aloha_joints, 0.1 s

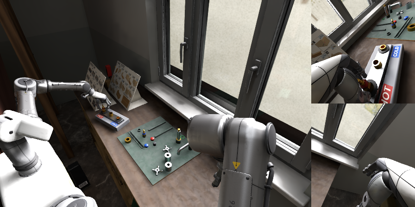R joints 86 109 -46 102 -89 98 -137, 454 -480 1225, 0 1 -100, 88 -48 0, 104, tips 9 -10 133, 25 112 135, 7 113 135, -11 113 131. L joints 71 97 -88 96 123 -37 -33, 583 563 868, -1 0 -100, -85 52 1, 36, tips 14 -25 134, 25 -77 135, 7 -76 135, -11 -44 71. Torso joints 622. Base. Camera 101 -566 1690, 55 61 -57, 71 -70 -5
[1.243, 1.697, -1.541, 1.673, 2.143, -0.640, -0.577, 0.35, 0.014, -0.025, 0.134, 0.025, -0.077, 0.135, 0.007, -0.076, 0.135, -0.011, -0.044, 0.071, 1.507, 1.906, -0.810, 1.778, -1.554, 1.704, -2.386, 1.00, 0.009, -0.010, 0.133, 0.025, 0.112, 0.135, 0.007, 0.113, 0.135, -0.011, 0.113, 0.131, 0.622, 0.000, 0.000, 0.000]

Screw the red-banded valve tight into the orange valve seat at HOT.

[1.286, 1.747, -1.664, 1.838, 1.689, -0.471, 0.070, 0.34, 0.014, -0.025, 0.134, 0.025, -0.077, 0.135, 0.007, -0.076, 0.135, -0.011, -0.044, 0.070, 1.507, 1.906, -0.810, 1.779, -1.554, 1.704, -2.386, 1.00, 0.009, -0.010, 0.133, 0.025, 0.112, 0.135, 0.007, 0.113, 0.135, -0.011, 0.113, 0.131, 0.621, 0.000, 0.000, 0.000]
